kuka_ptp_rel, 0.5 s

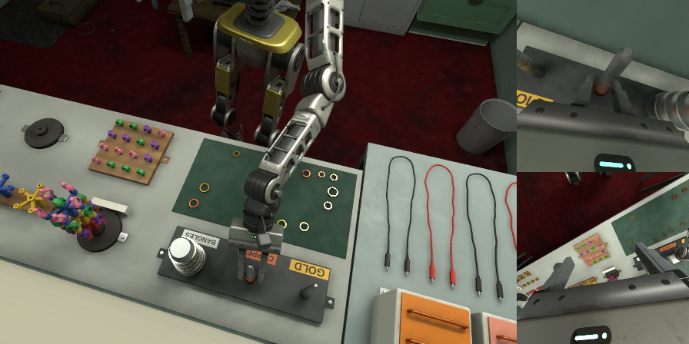R joints 128 4 -96 73 -53 98 -111, 402 35 401, 0 0 -100, 0 100 0, 110. L joints 55 29 -39 44 25 -47 -148, 702 416 64, 66 26 -71, 36 -93 0, 33. Torso joints 465. Base. Camera 799 484 759, -42 -24 -88, -51 86 1

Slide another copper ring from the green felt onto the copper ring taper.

R: PTP_REL {A1 -0.02, A2 0.08, A3 -0.01, A4 0.04, A5 -0.01, A6 -0.01, A7 -0.03}
L: PTP_REL {A1 -8.46, A2 4.43, A3 -0.28, A4 20.20, A5 -4.79, A6 -8.96, A7 10.55}
